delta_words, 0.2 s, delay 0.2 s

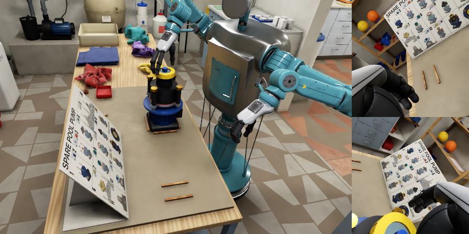R -16 426 922, 0 100 0, -59 0 -81, 96, tips 14 -10 124, 23 102 125, 7 101 125. L 260 521 624, 0 100 0, 83 0 55, 31, tips 15 -24 124, 24 -70 126, 6 -70 125. Base. Camera 735, 4 59 81, 100 -7 0

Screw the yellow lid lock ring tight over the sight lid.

R right 2 down 19 away 8 tipaway 0 close 3t501503501i500498500m500500500 L right 0t500500500i500500500m500501500 B500500500
